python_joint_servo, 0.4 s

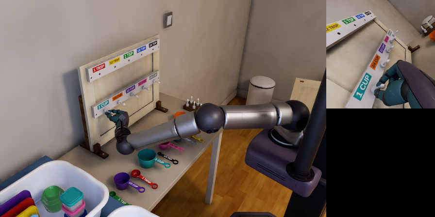R joints -62 82 -35 46 117 -65 31, 702 397 213, 99 16 -2, 16 -99 0, 0, tips 15 39 124, 16 56 125, 6 44 67, -10 41 60, -22 41 55. Torso joints 651. Base. Camera -231 987 904, 60 -60 -52, -70 -71 1
arm.servo_j([-1.077, 1.432, -0.611, 0.798, 2.039, -1.135, 0.546])
arm.gripper.move(0.000)
arm.move_thumb(0.015, 0.039, 0.124)
arm.move_index(0.016, 0.056, 0.125)
arm.move_middle(0.006, 0.044, 0.067)
arm.move_ring(-0.010, 0.041, 0.060)
arm.move_little(-0.022, 0.041, 0.055)
torso.move(0.651)
base.move(0.000, 0.000, 0.000)

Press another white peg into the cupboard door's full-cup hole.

arm.servo_j([-1.023, 1.474, -0.598, 0.684, 2.041, -1.146, 0.492])
arm.move_thumb(0.017, 0.046, 0.122)
arm.move_index(0.017, 0.049, 0.123)
arm.move_middle(0.006, 0.044, 0.066)
arm.move_ring(-0.010, 0.042, 0.059)
arm.move_little(-0.021, 0.041, 0.054)
